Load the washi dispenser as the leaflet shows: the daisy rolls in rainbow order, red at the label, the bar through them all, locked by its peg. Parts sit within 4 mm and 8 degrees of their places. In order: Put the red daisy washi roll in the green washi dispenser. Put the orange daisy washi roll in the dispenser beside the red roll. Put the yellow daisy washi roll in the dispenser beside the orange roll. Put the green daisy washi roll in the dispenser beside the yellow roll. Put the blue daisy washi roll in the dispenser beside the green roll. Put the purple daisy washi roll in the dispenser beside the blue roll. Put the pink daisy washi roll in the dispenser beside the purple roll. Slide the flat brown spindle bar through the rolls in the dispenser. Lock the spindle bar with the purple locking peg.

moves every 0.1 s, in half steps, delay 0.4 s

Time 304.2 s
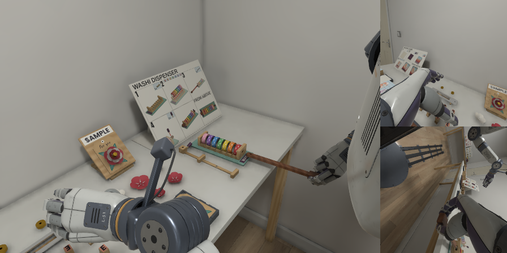C530 R597641409449579535442499419022t515527624i523564625m506564625r490542556l478542551e674569352 L453586335466561571593531519096t515512623i521394624m504394625r487393622l472396602e534608246

hold
R498502501
R496504502501500502500
R493506504502500504500
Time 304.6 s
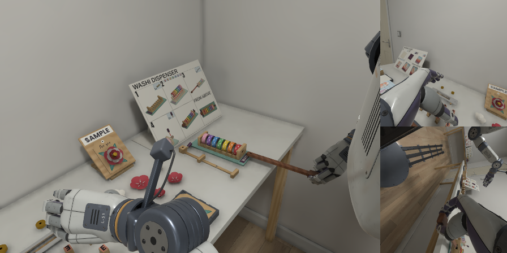C530 R597641409450579535442499419022t515527624i523564625m506564625r490542556l478542551e674569352 L453586334466561571593530519096t515512623i521394624m504394625r487393622l472396602e534608246

R492504507
R490502508
R490500508
R490500508
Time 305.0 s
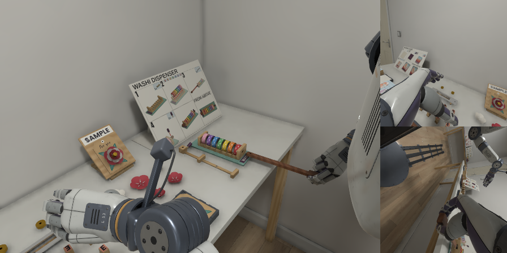C530 R596642409449578536442499419022t515527624i523564625m506564625r490542556l478542551e673570353 L453586334466561571593530519096t515512623i521394624m504394625r487393622l472396602e534608246

R490500508
R489500506
R489500506
R491498505
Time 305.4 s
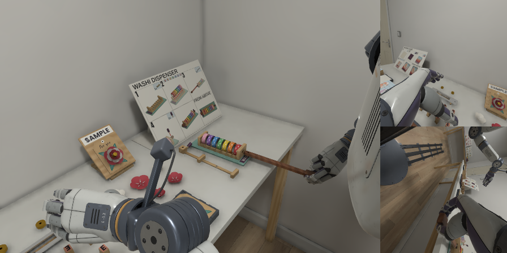C530 R595642411448578536442499419022t515527624i523564625m506564625r490542556l478542551e673571354 L453586334466561571593530519096t515512623i521394624m504394625r487393622l472396602e534608246

R494500506
hold
hold
hold
